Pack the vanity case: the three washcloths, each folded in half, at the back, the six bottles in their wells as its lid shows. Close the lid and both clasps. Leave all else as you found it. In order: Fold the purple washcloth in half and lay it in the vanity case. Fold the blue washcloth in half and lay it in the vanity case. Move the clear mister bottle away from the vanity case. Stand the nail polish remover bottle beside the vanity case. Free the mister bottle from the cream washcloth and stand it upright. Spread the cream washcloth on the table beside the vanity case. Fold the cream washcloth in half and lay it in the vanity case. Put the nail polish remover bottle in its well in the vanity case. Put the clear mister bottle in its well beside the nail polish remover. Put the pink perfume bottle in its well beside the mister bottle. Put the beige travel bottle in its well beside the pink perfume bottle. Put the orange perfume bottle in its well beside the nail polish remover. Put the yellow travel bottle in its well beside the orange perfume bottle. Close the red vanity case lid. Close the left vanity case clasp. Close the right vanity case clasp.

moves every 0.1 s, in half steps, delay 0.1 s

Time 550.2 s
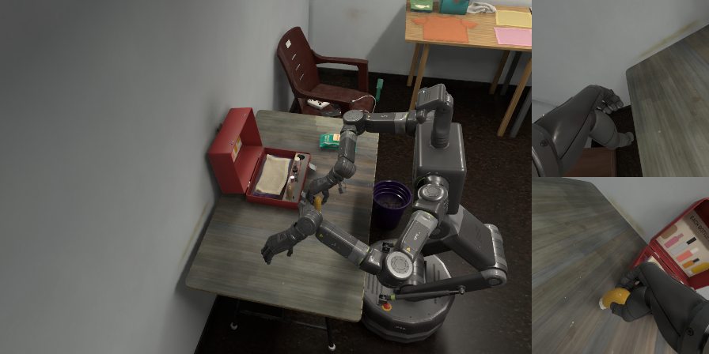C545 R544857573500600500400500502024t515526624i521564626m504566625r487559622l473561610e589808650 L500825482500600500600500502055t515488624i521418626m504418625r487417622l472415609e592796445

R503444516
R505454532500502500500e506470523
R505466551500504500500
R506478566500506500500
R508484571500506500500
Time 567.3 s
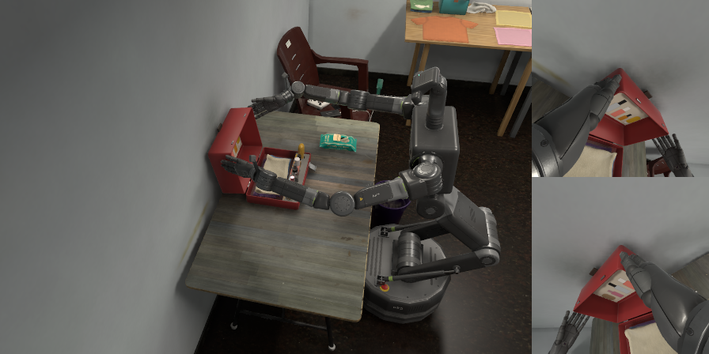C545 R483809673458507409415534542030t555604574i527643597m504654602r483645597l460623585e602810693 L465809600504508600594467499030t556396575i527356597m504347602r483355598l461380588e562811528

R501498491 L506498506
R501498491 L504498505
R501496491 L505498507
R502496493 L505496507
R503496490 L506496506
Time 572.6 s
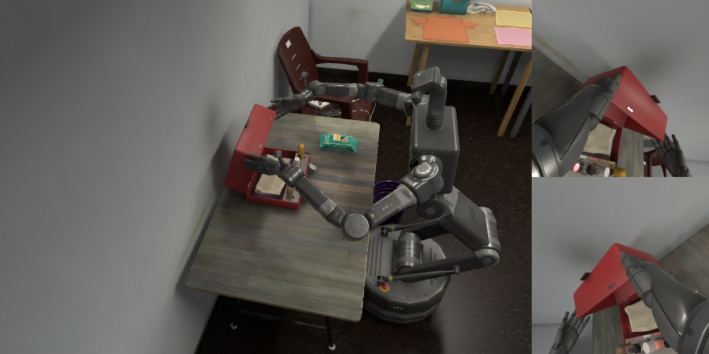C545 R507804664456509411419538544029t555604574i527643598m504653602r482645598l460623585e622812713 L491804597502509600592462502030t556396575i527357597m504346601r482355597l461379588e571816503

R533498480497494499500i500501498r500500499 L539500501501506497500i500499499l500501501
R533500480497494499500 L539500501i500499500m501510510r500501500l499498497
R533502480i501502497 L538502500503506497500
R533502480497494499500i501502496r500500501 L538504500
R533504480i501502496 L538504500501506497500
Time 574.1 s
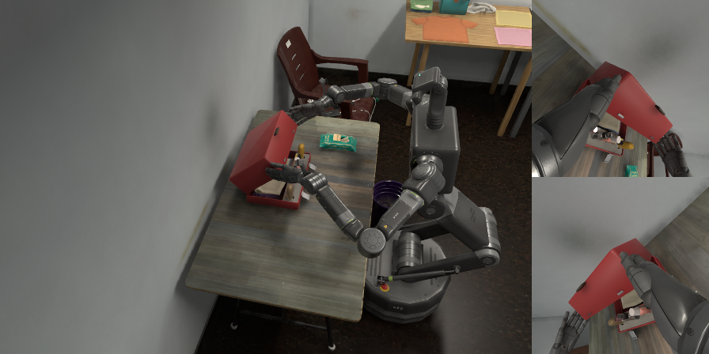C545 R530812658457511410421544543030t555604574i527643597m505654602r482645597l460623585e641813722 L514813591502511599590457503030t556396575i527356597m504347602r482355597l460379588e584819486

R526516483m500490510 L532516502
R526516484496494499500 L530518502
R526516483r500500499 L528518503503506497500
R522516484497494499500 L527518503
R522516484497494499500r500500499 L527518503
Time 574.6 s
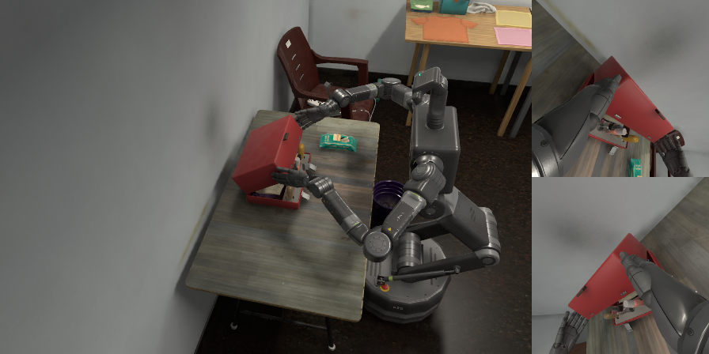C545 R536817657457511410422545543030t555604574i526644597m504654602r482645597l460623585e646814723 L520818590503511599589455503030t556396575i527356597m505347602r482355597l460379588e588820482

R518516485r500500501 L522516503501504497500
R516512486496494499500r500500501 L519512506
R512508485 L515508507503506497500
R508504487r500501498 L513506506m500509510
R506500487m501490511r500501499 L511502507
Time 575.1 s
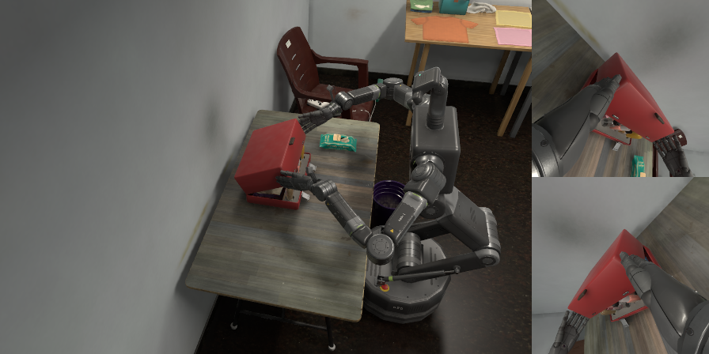C545 R539821656458511410422546543030t555604574i526644597m504654602r482645598l460623585e649815724 L523821589503512599589454503030t556396575i527356597m504347602r482355597l460379588e591820481

Rr500500499
Rr500501499 Lm499511510
Rm501491509 Lm499511511
Rm501490510r500499500 Lm499510510
R502498489m501491509r500499501 L507500508m499509509
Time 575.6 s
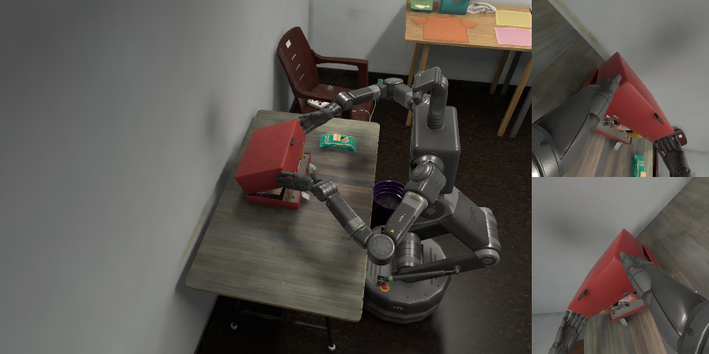C545 R540821656458511410422547543030t555604574i526644597m504654602r482646597l460623585e649815724 L523822589503512599589454503030t556396575i527356597m504347603r482355597l460379588e591820481

R504500488m501490509 L509502507m500508508
R506504487 L511504507
R508506487497496499500m501489510 L513506506
R508506487 L513508506503504497500
R508506487496494499500m501489511 L513508506m500509508
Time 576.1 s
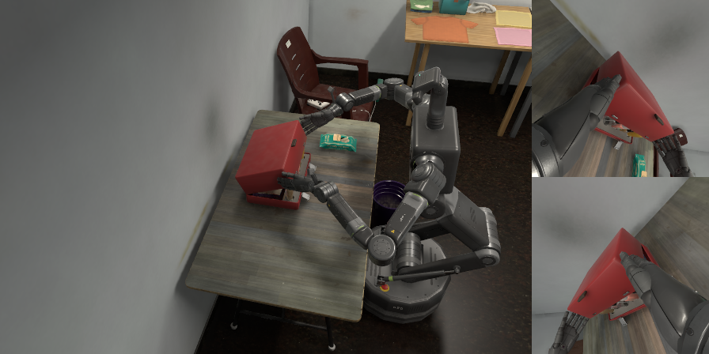C545 R541823656457512410423547543030t555604574i526644597m505653602r482645598l460623585e650815724 L524823589503512599588453503030t556396575i527356597m504347602r482355597l460379588e592821480

R509506489 L513508506503506497500
R508506487 L513508506
R508506487 L513508506
R508506487497494499500 L513508506
R508506487 L513508506503504497500
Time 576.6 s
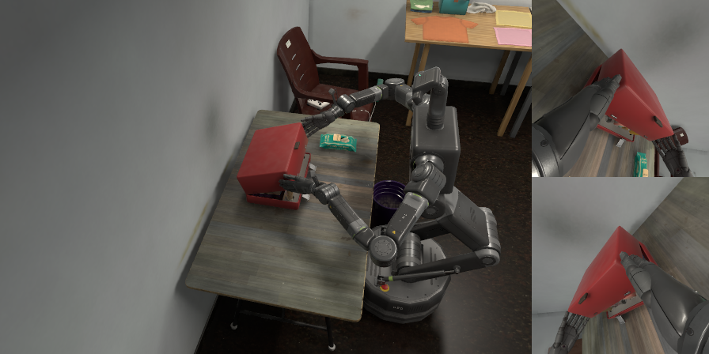C545 R542826656458512410424549542029t555604574i526643597m505653602r482645598l460623585e651815724 L526826588503512599588452503030t556396575i527356597m504347602r482355597l460379588e593821479

R507506485 L511508507
R507506485m501490510 L511508507
R508506487496496499500 L513506506503506497500m500508509
R506506487 L513508506
R506506487 L511508507m500510510
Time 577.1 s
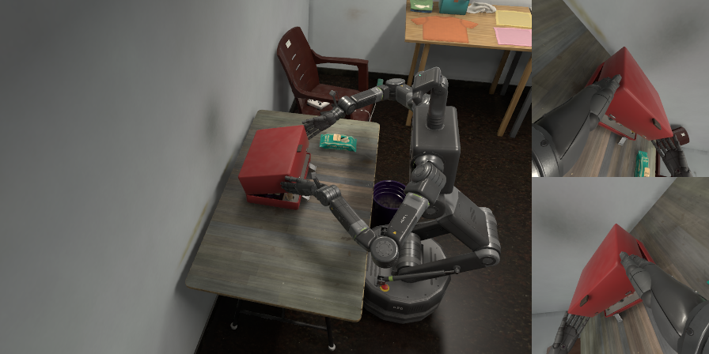C545 R544828655458513410425550543030t555604574i526643597m504653602r482645598l460623585e652816724 L528828588503512599587450503030t556396575i527356597m504346601r482355597l460379588e594822479

R506506487496494501500 L511508507m500509510
R506506487m501490510 L511508507501504497500m500509510
R506508487496494499500 L511510507l500501501
R506508487 L509510507503506497500m500508508l500498497
R506506487 L509508507
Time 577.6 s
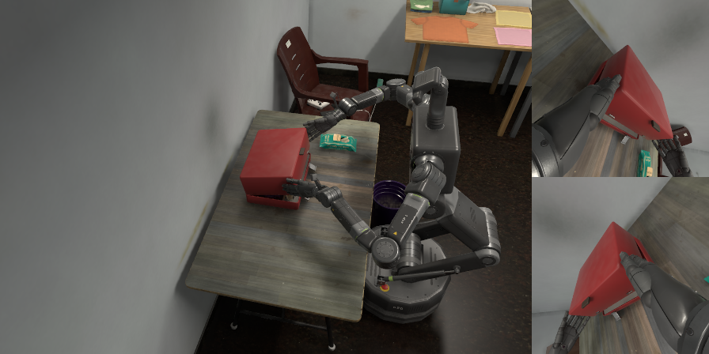C545 R545831655458513410425551542030t555604574i526643597m504653602r482645598l460623585e654817724 L529832588503513599586449504030t556396575i527356597m504346602r482355597l461381590e595822478

R504506488 L509508507m501508508
R504508488 L511510507m501509509
R504508488496494499500 L511510507503504497500
R504506488 L509510507
R504506486 L509508507
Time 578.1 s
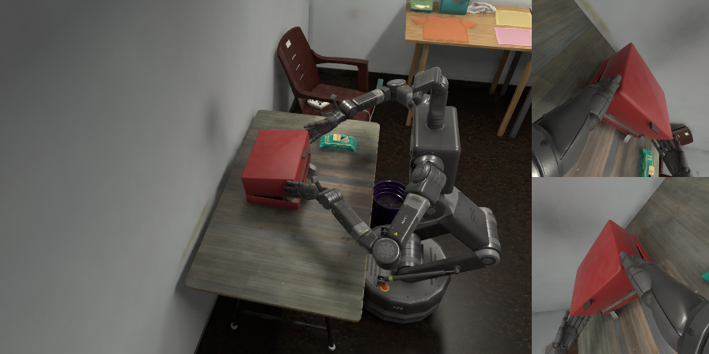C545 R546834655458513410426552542030t555604574i526643597m504653602r482645598l460623585e654817724 L530835588503513599585448504030t556396575i527356597m504346602r482355597l461379588e596823478

R504508486498496501500 L509510507504506499500
R504508488m502490511 L509508507
R504508488496494499500 L509510507m501510509
R504508488 L509510507503504497500
R502506489m502489511 L507508508
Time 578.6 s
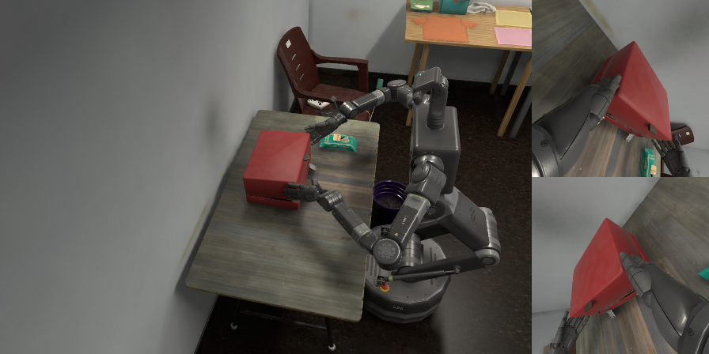C545 R547837654458513410427553542030t555604574i526643597m504654602r482645598l460623585e655818724 L531838587504514599585447504030t556396575i527356597m504347602r482355597l461379588e597824478

R502506487 L507506508m502509510
R502504487m502489511 L507504508
R502502487496494501500 L507504508504506499500
R502502487 L507502508
L507502508m501510510
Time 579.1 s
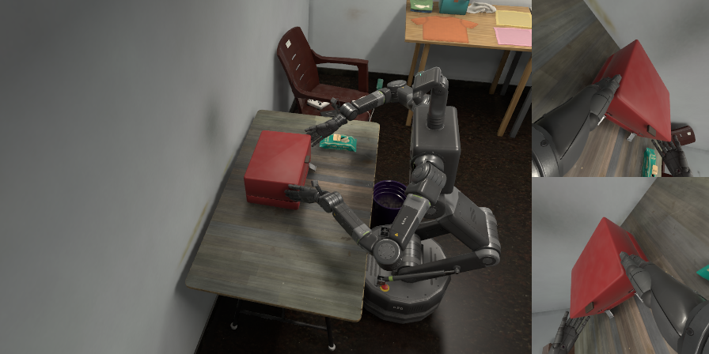C545 R548839654458514410427554542029t555604574i526643597m504653603r482645598l460623585e655818723 L531840587504514599584446504030t556396575i527356597m505346602r482355597l461379588e597824478

R502500487496494501500m503489510 L505502509
R502500487
R502500487m503490509 L507500508
Rm502491508 L507500508
R502498487
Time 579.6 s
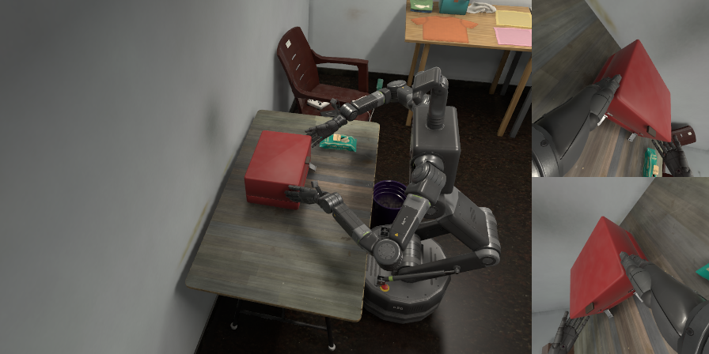C545 R548840654459514410427554542029t555604574i526643597m505653602r482645598l460623585e655819723 L532840587504514599584447504030t556396575i527356597m505347603r482355597l461379588e598824478

Rm502491509
Rm502490510
L506498511504504499500
Lm501509508
hold
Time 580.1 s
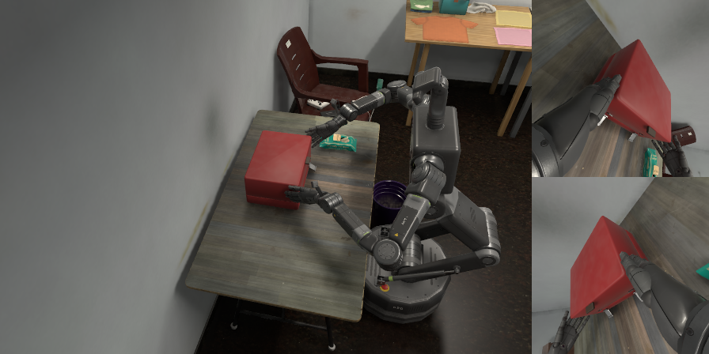C545 R548840654459514410427554542030t555604574i526644597m505653602r482645598l460623585e655819723 L531841587504514599584446505030t556396575i527356597m505347603r482355597l461379588e598825478

R501496491 L506496506
R503494497499494503500 L506496498503508501500
R508494504501492502500m501490511 L506494492501508502500m500508509
R511494509503492501500 L505494483499508503500
R513494514503492501500m501493507 L505494479496508501500
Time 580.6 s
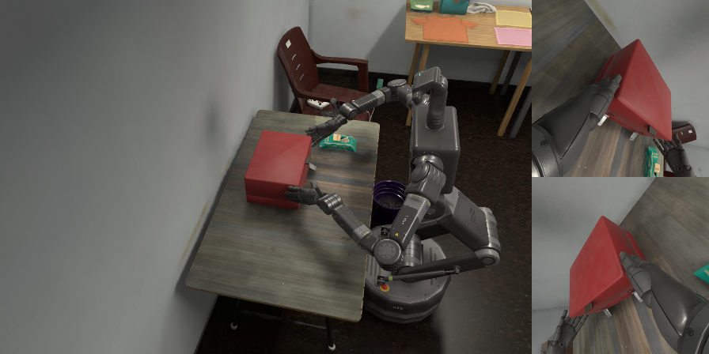C545 R549840656461515409426553541027t555604574i526643597m505649607r482645598l460623585e656816724 L532840585507515599585447502028t556396575i527356597m505351607r482355597l461379588e598822476

R514496516505492502500m501493507 L506496475494506502500m500505505
R516498516507492502500m500495504 L506498475495506504500m500499499
R517502511511492501500m499503497 L510502480491508505500m500494494
R519504506515490499500m499507493 L514504487487512506500m500493493
R525506498519486500500m499507493 L522506490482516508500m500495494
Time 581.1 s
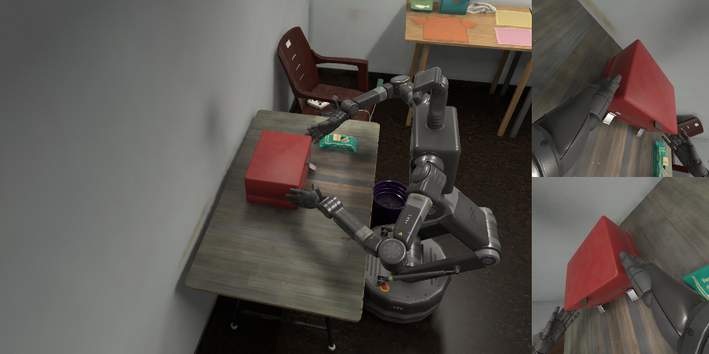C545 R553841659468522408423550539026t555604574i526643597m505647609r482645598l460623585e659813726 L534841580513523597587450500029t556396575i527356597m505350605r482355597l461379588e600817473

R530510496523482500500m499506493 L531510491479518512500
R538512493527480499500 L537512489477520512500m500498498
R544514491528478501500m500503497 L542514487475520513500m500499499
R545516491528478501500 L546516486475522513500
R548518492530478500500 L546518486473522514500
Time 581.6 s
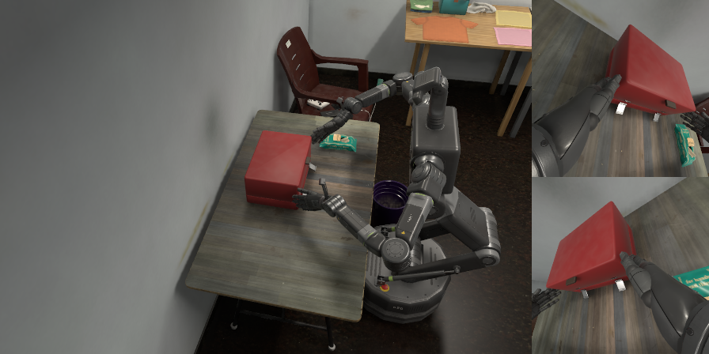C545 R564846658484544412416541535030t555604574i526643597m504654602r482645598l460623585e663809727 L544846576526545586591460494030t556396575i527356597m505347602r482355597l461379588e602813470

R546518492532478500500 L544520487473522514500
R540520494532478500500 L540520486473522514500
R535520492530478500500 L534520488472522512500
R530522490529478498500 L530520496472522512500
R526524483529478498500 L529522505475522513500
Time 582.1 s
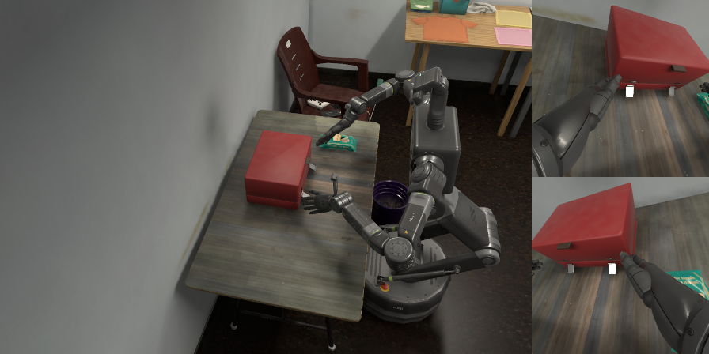C545 R575852656501567426409532528030t555604574i526643597m505654602r482645598l460623585e664807727 L555853572534567565593468484030t556396575i527356597m505347602r482355597l461379588e602811469

R521526474529478498500 L530526513475522513500
R517526469528480501500 L530528519475522513500
R516528467528480501500 L529528524475520513500
R513528464527480499500 L528528526475520513500
R510526467527480499500e449522486 L524526526475520513500
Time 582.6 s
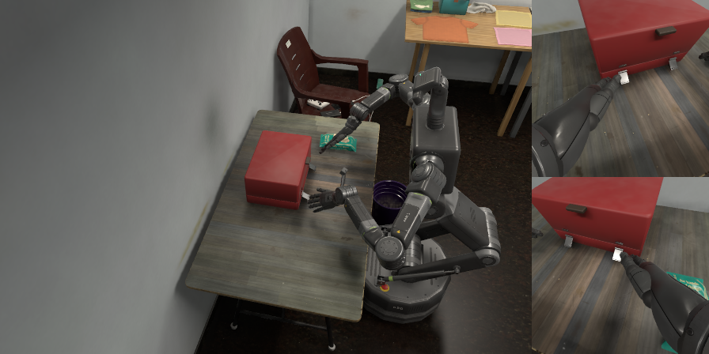C545 R580860650512583445405527519030t555604574i526643597m505654602r482645598l460623585e657812726 L562860576536583543593473474030t556396575i527356597m505347602r482355597l461379588e597816474

R507524470528480501500 L519524523475520513500
R502522476526480502500 L514522521477518512500
R502522480523482500500 L510520518478518510500e468514536
R499520485523484498500 L506520513482516508500e473510531
R500518487521486499500 L504518511482514508500e476510527
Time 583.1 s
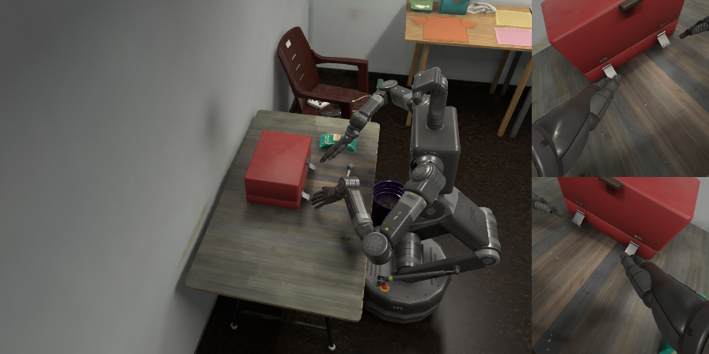C545 R581868644520593471403523507030t555604574i526643597m505654602r482645598l460623585e642818721 L565868581532593516590476462030t556396575i527356597m505347602r482355597l461379588e587823485

R499516490517488500500 L503518509484514508500
R499514492517488500500 L503514509486514509500
R499514492517488500500 L503514508486512507500
R497512492515488501500 L502512506486510507500
R498510494513490500500 L502510506487510506500
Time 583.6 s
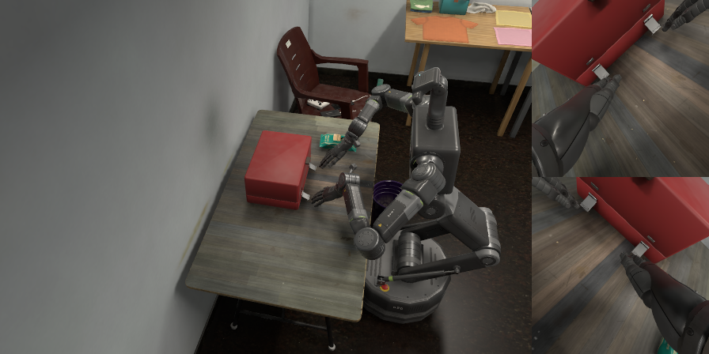C545 R580872643523597487403523500030t555604574i526643597m505654602r482645598l460623585e636821717 L566872582527596501587476456030t556396575i527356597m505347602r482355597l461379588e583825491

R499510496513492500500 L501510504489510506500
R499508496511492501500 L501508504491508505500
R499506496509492501500 L499506503493506505500
R499504498506494500500 L499504503493504505500
R500502500504498501500
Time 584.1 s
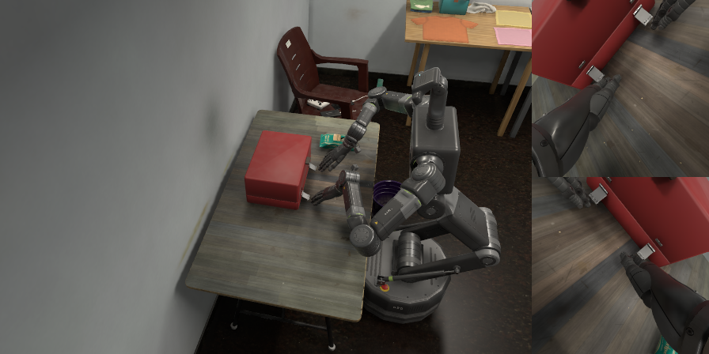C545 R579875642523597498403523495030t555604574i526643597m505654602r482645598l460623585e631822714 L565875583522597491584476452030t556396575i527356597m505347602r482355597l461379588e580827496

hold
hold
hold
R499500498502500499500 L501500502
R496500495504502499500 L500502506498498501500
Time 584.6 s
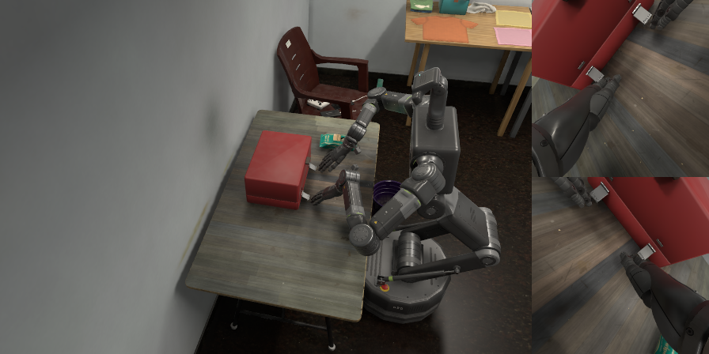C545 R579875642523597499403523495030t555604574i526643597m505654602r482645598l460623585e630822714 L565875583521597489584477452030t556396575i527356597m505347602r482355597l461379588e580827497

R494502494504504499500 L499502509
R494504496 L496504506498498501500
R494506500 L494506502
R494506502 L492504503
R492502503 L492502503
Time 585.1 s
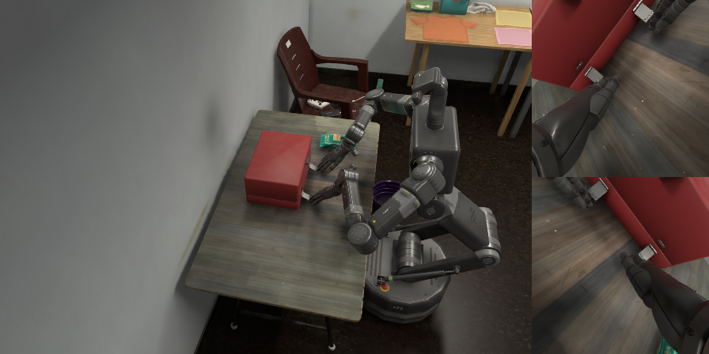C545 R577877642524597501403524497030t555604574i526643597m505654602r482645598l460623585e628824712 L563877584521597488585476453030t556396575i527356597m505347602r482355597l461379588e579828499

R492500503 L492500503
R492498501 L492498503
R494496500 L494496502
R494494502m500501499 L494494500
R496494501m500501498 L496494499
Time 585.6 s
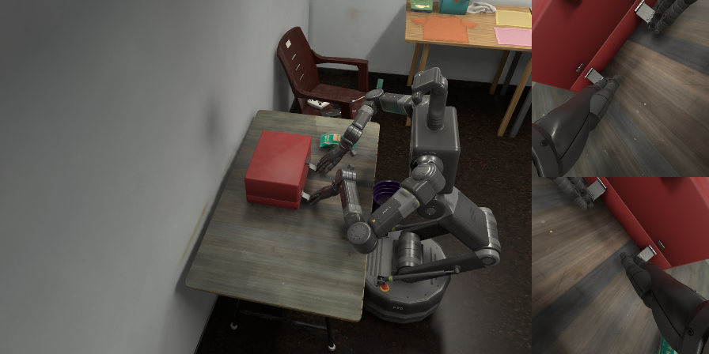C545 R575877642524597501403524497029t555604574i526643597m505652604r482645598l460623585e627823711 L561877585521597488585476453029t556396575i527356597m505349604r482355597l461379588e578828500

R500492500m499501498 L500492500m499497497
R504492499 L502490499m498496496
R506490500m499503496 L504490499m498495495
R506488500m499503496 L506488498m498496495
R508488497 L508486497m498494493
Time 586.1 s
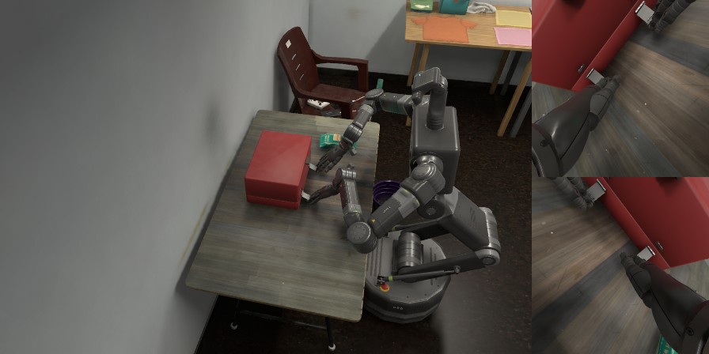C545 R576875642524597501403524497028t555604574i526643597m505650604r482645598l460623585e627823712 L562875585521597488585475453029t556396575i527356597m505349605r482355597l461379588e578828500

R508488497m499503497 L506486498m498494492l500501501
R506486498 L506486498m498496495l499498497
R506488500m499503497 L504486499m498496494
R506490500499500504500m499503497 L506488498504500505500
R506492498500500506500m499503497 L506490498505500507500m499494492
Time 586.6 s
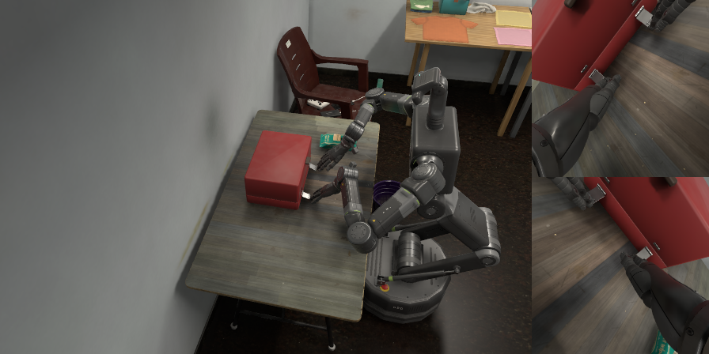C545 R577873642524597501403524497029t555604574i526643597m504653602r482645598l460623585e627822712 L563873584521597488585476453029t556396575i527356597m504349605r482355597l461380588e578827499

R508492497500500506500m500501499 L506490500505500507500
R506492498499500509500m501500500 L504490499503498508500m500494491
R504492499499500509500m501499501 L502490499503498509500m500493490
R503490501501500508500e504492505 L500490500505500509500m500493489
R501490502500500506500m500499501 L496490501505500507500m500492489
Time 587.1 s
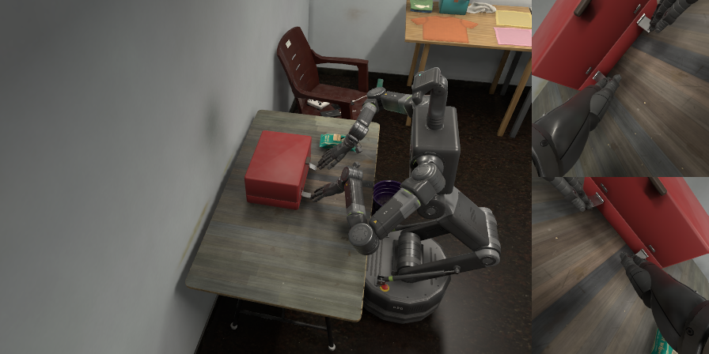C545 R578871642517599500401517497030t555604574i526643597m504654601r482645598l460623585e629822713 L564871584515599492586483453028t556396575i527356597m504350606r482355597l460379588e579827498

R498490501500500506500 L494490500505500509500m500492488
R496492501500500506500 L492490503505500509500m500492487
R494492502501500508500 L491490503503500509500m499490485
R494494502499500509500 L488490502503500508500m499490484
R494494502498500507500 L488492502505500507500m499489484
